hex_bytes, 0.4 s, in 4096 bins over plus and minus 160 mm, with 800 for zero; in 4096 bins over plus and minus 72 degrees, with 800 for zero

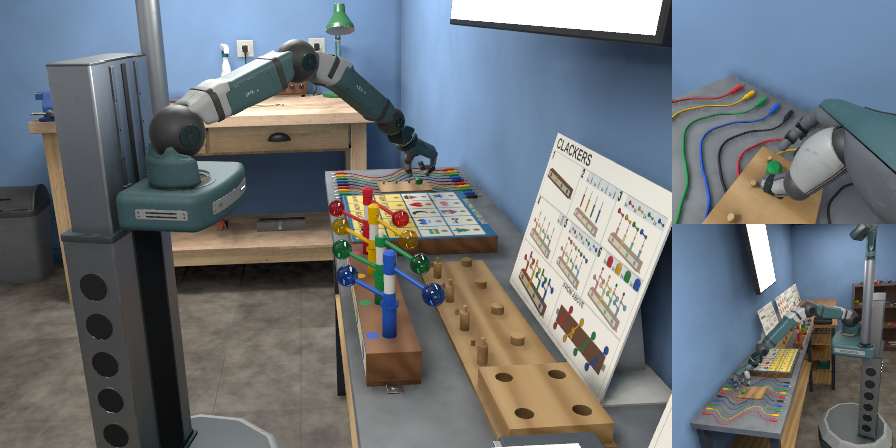R 232 496 1923, -8 89 45, 98 -1 18, 23, tips 15 20 124, 15 73 126, 6 43 74. Base. Camera 541, -1 32 95, 100 2 0

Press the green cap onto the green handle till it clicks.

7A28008C3800800800DCC803845801803798801800800800800800800
